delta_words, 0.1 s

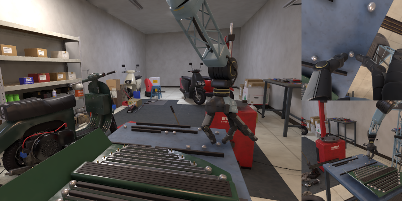R 270 290 688, 0 100 0, 100 0 -1, 21, tips 0 -23 176, 30 123 159, 0 21 178, -30 124 158. Camera 1142, 0 18 98, 100 2 0

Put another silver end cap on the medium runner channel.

R down 10 tipaway 0 open 1t500500500i500502498m500500500r500501499
